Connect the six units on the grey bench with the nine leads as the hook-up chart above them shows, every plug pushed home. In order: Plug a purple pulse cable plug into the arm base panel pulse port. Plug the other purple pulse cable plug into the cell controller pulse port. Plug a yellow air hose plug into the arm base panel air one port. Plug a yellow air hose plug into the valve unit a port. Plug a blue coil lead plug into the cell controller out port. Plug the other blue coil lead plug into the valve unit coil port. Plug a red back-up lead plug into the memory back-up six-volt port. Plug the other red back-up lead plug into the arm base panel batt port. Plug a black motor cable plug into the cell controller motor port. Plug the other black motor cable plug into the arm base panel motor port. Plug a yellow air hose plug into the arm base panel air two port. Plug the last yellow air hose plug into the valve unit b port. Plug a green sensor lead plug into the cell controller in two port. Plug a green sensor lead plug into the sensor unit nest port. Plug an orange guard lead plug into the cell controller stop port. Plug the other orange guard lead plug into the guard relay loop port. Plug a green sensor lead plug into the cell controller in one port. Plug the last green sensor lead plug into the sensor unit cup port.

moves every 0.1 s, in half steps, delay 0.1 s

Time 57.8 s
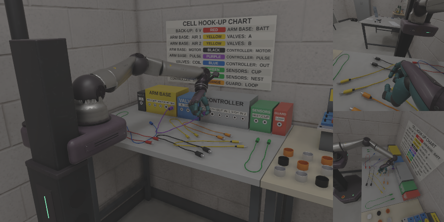C517 R544602548532587463424500435009t517530606i517564608m507544574r490540566l479539559e467539556

R498500496
hold
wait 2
B500501500
B501509500
B502521500
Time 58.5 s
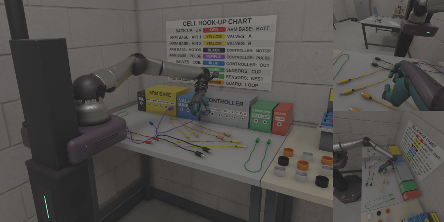C517 R543602548532588463424500435009t517530606i517564608m507544574r490540566l479539559e466539557

B502530500
B502527500
B501515500
hold
hold
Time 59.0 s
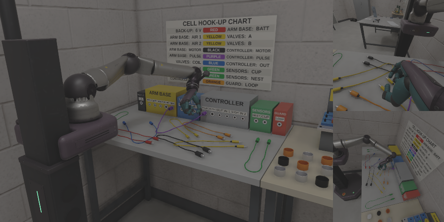C517 R535602555532587463424500434009t517530606i517564608m507544574r490540566l479539559e458539563

hold
hold
hold
hold
hold
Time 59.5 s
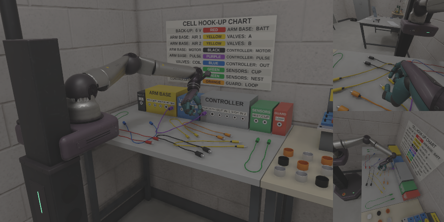C517 R535602554532587463424500435009t517530606i517564608m507544574r490540566l479539559e459539563

R499522497
R499548497
R499580497
R501596498e516562499
R499594497e510568500
R499576497
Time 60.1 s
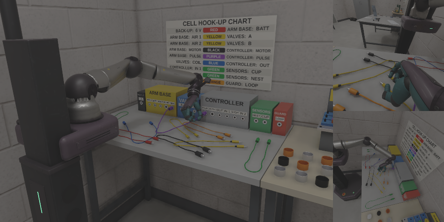C517 R535614554532587463424500435009t517530606i517564608m507544574r490540566l479539559e460547563

R499548497e501544498
Re498526499
hold
R498502499
hold
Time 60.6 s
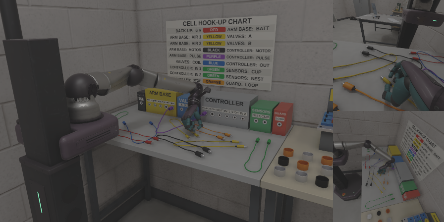C517 R535622554532587463424500434009t517530606i517564608m507544574r490540566l479539559e460553563

hold
hold
R496512492
R494526488t500505500i501494500
R494536488500498500500
R496536492e500526500
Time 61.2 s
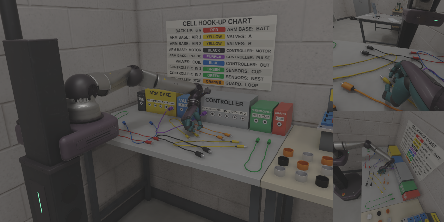C517 R535624553532587463424500435006t517532606i518562608m507544574r490540566l479539559e460554563

R498526496i500494500e498524499
Rt500499500i500497500
Rt500499499i500497498m500500499
Rt500503498i501495496m500500497r500500497l500501498
Rt500506497i501493496
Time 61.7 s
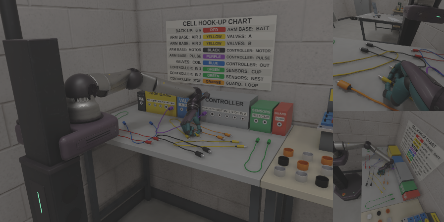C517 R535628553532587463425500434002t518533606i518557608m507544574r490540566l479539559e459557563

Ri501494497m500500497r500500497l501500497
R499502497t500507498i501492497m500500497r500500497l501500498
Rm500500497r500500497l501500498
Rm500500497r500500497l500500498
Rt500506497m500500497r500500497l500500498
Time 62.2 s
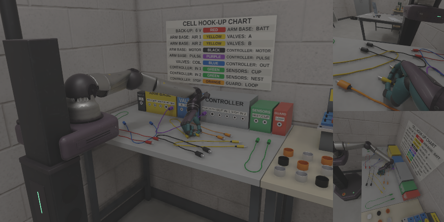C517 R535628553532587463425500434001t518534606i518557608m507544569r490540561l479540555e459557563

hold
Rm500500497r500501497l500501498
R498490499t501511494i503488492m500500497r499501499
R498468499t502517491i504483488m500501498r499501499
R488440506500490500500t502518490m500501498r499501499l500501499
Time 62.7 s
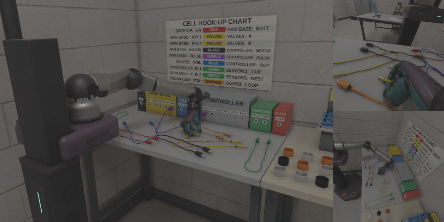C517 R535628553532587463425500434001t517535606i518556608m507544565r490541558l479540552e459556563

R472418519502476501500t502519490i504482488
R450406536502460501500t502517491i504483489r500501499l500501499
R434402549502448501500t502512494i503487492m500501499r500501499l500501499e363436536
R419408561500438500500e345442531
R408424570499434502500t502514492i503485490r500501499e337448518
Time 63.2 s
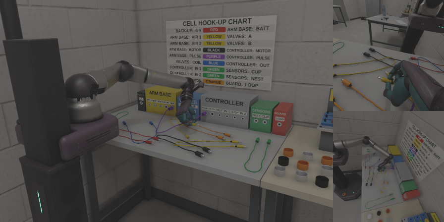C517 R527612559539588472441501420001t517535606i518556609m507545563r490542556l478542551e439544569

R399446578499432502500t502515491i504484489e336458505
R394468582499434502500t502516491i504483488
R392484586499434502500t502515492i503484489r500501500
R391492587501436503500t502510495i503488493m500500499r500501499l500500499
R391498587501436503500t501508496i502490494
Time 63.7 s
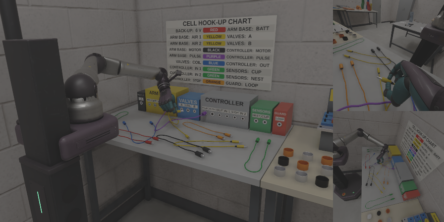C517 R508603576546588492482500402001t517535606i519556609m507546562r490543556l478542551e408537568

R392498588502436501500
R391500587500436500500m500499501l501500500e386490460
R392498588500436500500e394490456
R391498590499436502500e406494457
R391498590501436503500
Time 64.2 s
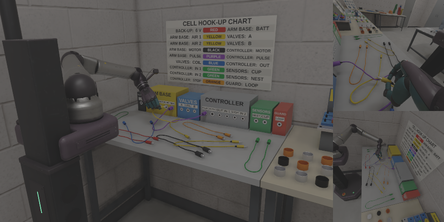C517 R486603595545589512526500403000t517535606i518556609m507545563r490543555l478542550e386534561

R392498588501434503500
R392498588501434503500
R395496588499436502500
R398494587499438502500
R409492578500444500500
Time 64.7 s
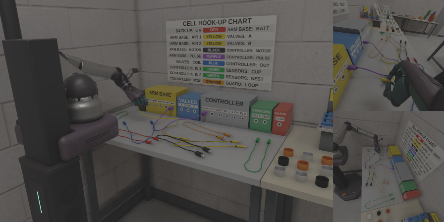C517 R465603613534590529565500424000t517535606i518556609m507545563r490543555l478542550e373531552

R424492564500454500500
R446492543500466500500
R468494524
hold
hold
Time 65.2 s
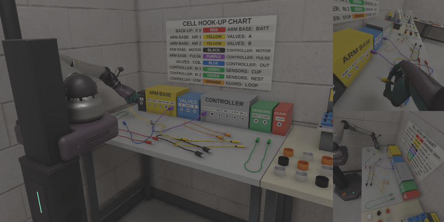C517 R452602625525590536582499443000t517535606i518556609m507545563r490543555l478542550e369529549

hold
R501498496502500501500
hold
hold
R501498498 B501500500
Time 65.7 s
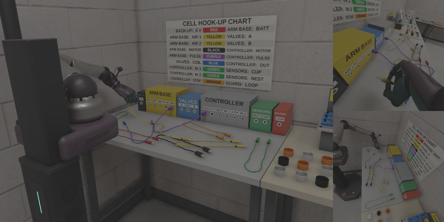C517 R452602625525590537583500444000t517535606i518556609m507545563r490543555l478542550e369529548

B508500500
B520500500
B527500500
B522501500
hold
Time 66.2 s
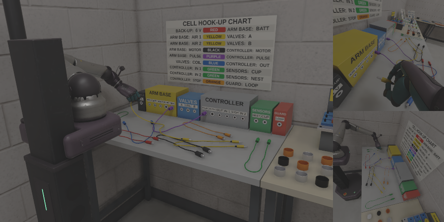C517 R456602632525590537583500444000t517535606i519556609m507545563r490543555l478542550e374529556

hold
hold
hold
hold
hold
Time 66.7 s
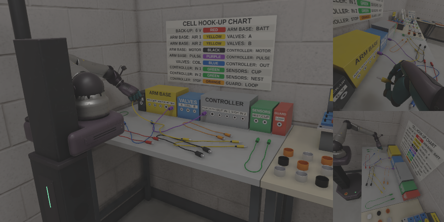C517 R456602632525590537583500444000t517535606i519556609m507545563r490543555l478542550e374529556

hold
hold
R509516508
R518536520
R528562534t502508497r500500501
R534572543
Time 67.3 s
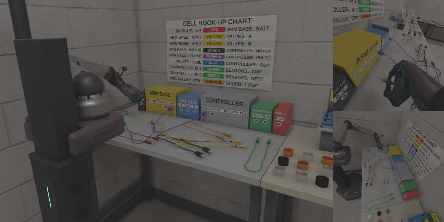C517 R458605634525590537583500444000t517535606i519556609m507545563r490543555l478542550e377533559

R532566542
R530548538
R520528524t502509495i502490493
hold
hold
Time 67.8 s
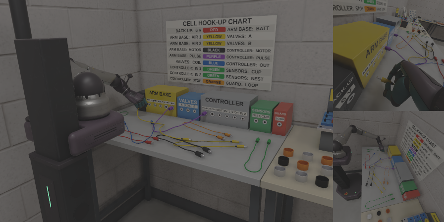C517 R463616642525590536583500444001t517535606i518556608m507545563r490543556l478542550e384541565

hold
hold
hold
hold
hold
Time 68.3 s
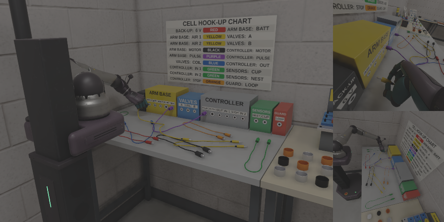C517 R464616642525590537583500444001t517534606i519556608m507545563r490543556l478542550e384541565

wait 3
R501496498
hold
hold
R509494508495500504500
R515494517491502506500
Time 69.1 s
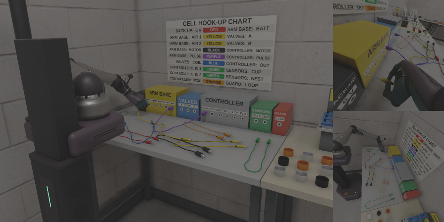C517 R464616642525590536583500444001t517534606i519556608m507545563r490543556l478542550e384540566

R519494525489502509500
R522494525490502508500
R516494519
R512494514496500502500
R507498507
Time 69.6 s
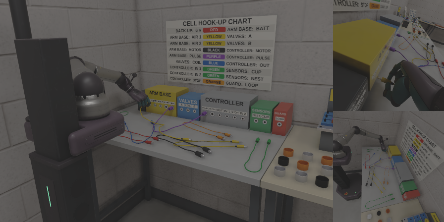C517 R467615647521593530582500443001t517534606i519556608m507545563r490543556l478542550e393541570

R507498507
R507498505
R507498505
R505496506t502510496i502489493
R507498507t503512494i503487491
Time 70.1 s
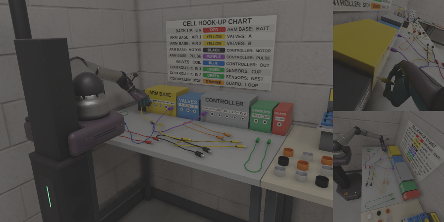C517 R468615648521593530582500443001t517535606i520556608m507545563r490543556l478542550e395542571

Rt503514493i502485490
Rt504516492i500483488
Rt505518490i503483487
Ri504482486
hold
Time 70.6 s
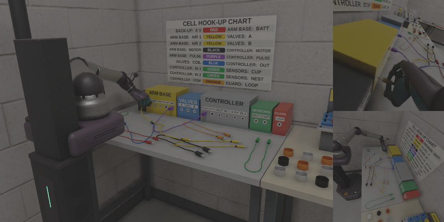C517 R468616649521593530582500443000t516535606i519556608m507545563r490543556l478542550e395542571

Rt506518490
R499496494
R491496484
R483496471
R477496462
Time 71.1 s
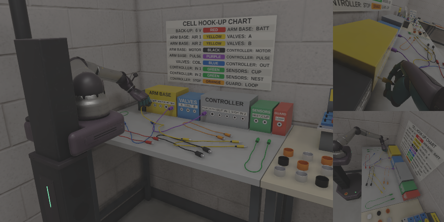C517 R467615647521593530582500443000t517535606i519555608m507545563r490543556l478542550e393541570

R473498459
R474498460
R481498467
R489498478
hold
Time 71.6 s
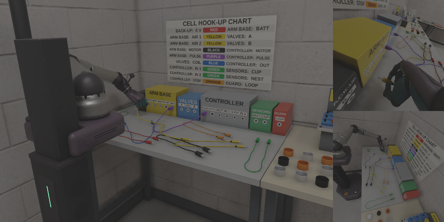C517 R463615641521593530582500443000t517535606i519555608m507545563r490543556l478542550e386538566

hold
hold
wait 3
R511500512499498502500
R521502526
R528502537498496503500
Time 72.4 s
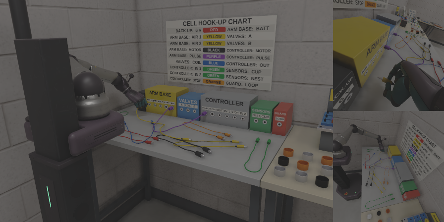C517 R463615641521593530582500443000t517535606i519555608m507545563r490543556l478542550e388538567

R528504537498496503500
R522500528499496502500
R515500517
R509498511
R507498507
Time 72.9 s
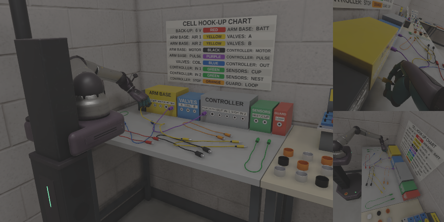C517 R468616647519594529584500445000t517535606i519555608m507545563r490543556l478542550e395540571

R507498505
R507498505
R505498503
R505498503
hold
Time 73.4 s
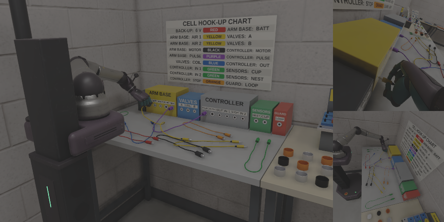C517 R469616649519594529584500445000t517535606i519555608m507545563r490543556l478542550e396541571

hold
hold
R502496504t505520489i505481486
R504496505t505521487i505480484
R506496509500502500500t505522487
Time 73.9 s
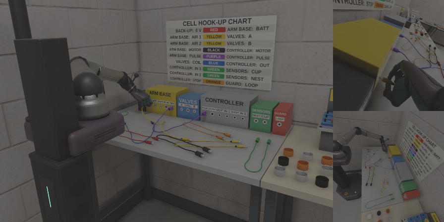C517 R469616649519594529584500445000t517535606i519556608m507545563r490543556l478542550e397541572

R506496512500504500500
R510496514
R508496513500504500500
R508496513
R509496516502504501500
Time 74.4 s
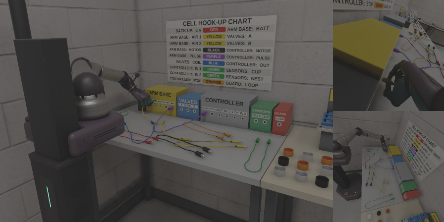C517 R469616651520594528582500443000t516535606i519556608m507545563r490543556l478542550e400543573

R510494517
R509494518t504521486i505479484
R509498518
R507500517
R508500510
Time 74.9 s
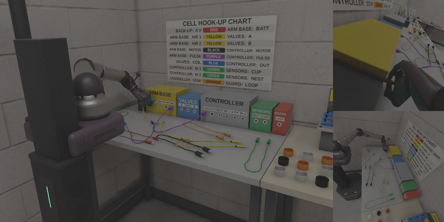C517 R470616652520594528581500442000t515536605i518556609m507545563r490543556l478542550e402544574

R510500510
R510498510
R509496508504498498500
R506498502514494490500
R501500496523490484500e432506475
R501500496523490484500
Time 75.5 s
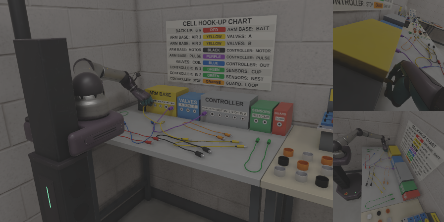C517 R470616652522592532582500443000t515536605i518556609m507545563r490543556l478542550e398544572

R501498496
hold
hold
R503496499501500498500
hold
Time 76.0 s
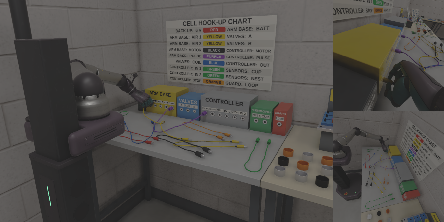C517 R471616652525588539584500445000t516536605i518556609m507545563r490543556l478542550e393545570

hold
hold
R501496498t502511494i502488493
Rt499500500i500499500
R501496498t499498500i498502500
Rt499495501i495503498
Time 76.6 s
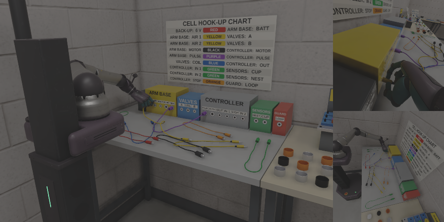C517 R470616652526588539584500445001t516535605i522557610m507545563r490543556l478542550e393545570

Rt500491500i497509498m500499503r500499502l500499501
Rt501491501i498509498m500499507r500500504l501498505
Rt502497500i499505499m500498507r500499504l500498504
Rt502501501m499500506r500497504l500498506
Rt501503500i500499500m499500505r500497504l500499504
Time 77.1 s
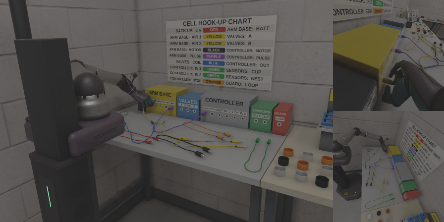C517 R471616652526588540584500445013t517526606i517566607m507543569r490542560l478540554e392545570

R501496496i500499500r500500503l501499504
R500484493r500501503
R499464487500502500500m500500501r500500502
R506448467500506500500t500501499i500498499r500499502l500500501
R519442438500514500500t501507497i501493497m500500499r499500500l500501499
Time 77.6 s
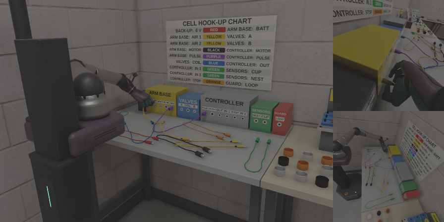C517 R471613651526588540584500445010t517529606i517566608m506543573r490541565l479539559e391542569

R532446408500522500500t500502499i500497499m500501501r500500501l500501500
R544454384500528500500t501508498i501493498m500501498r500500499l500501498
R551464375500530500500t500499501i500500501m500501501r500500501l500500501
R555476368500532500500t501504499i501495499m500500498r500500498l500500499
R558486367500532500500t499495502i499504502m500500502r500500501l500500501
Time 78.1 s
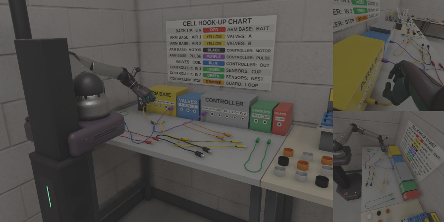C517 R478604632532588536574500433002t518535605i518560606m506544573r490540565l478540558e386532565

R559494366500532500500r500500501l500500501
R558496367500532500500t499496502
R558498365498532499500
R559498366498532499500
R559498366498534499500e511494505
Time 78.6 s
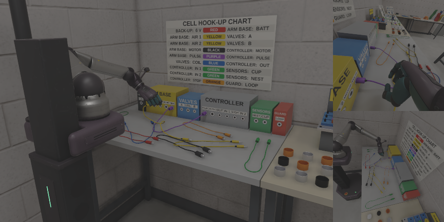C517 R490603606538588528558500419007t517531606i518563608m506544574r490540566l478540559e385528563

R561498367500534500500e518496510
R560498369500532500500
R559500366500532500500
R559500366500532500500
R559502366500532500500
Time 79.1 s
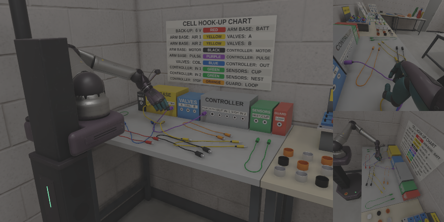C517 R502603580544588519539500408007t517531606i518563608m506544574r490540566l478540560e390526566

R560508369500532500500
R559522370499534497500
R555538375499534497500
R552556383498532499500
R547572391500530500500
